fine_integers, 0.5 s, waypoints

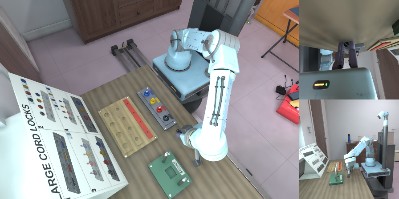R 413 419 17, -1 -55 -84, 100 -3 0, 11. Base. Camera 682 561 695, -32 -43 -85, -83 55 4
41307,41921,1685,19198,18665,-5730,1149,0,0,0

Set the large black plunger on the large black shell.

41753,40569,5080,19251,21326,-3388,684,3,-15,0
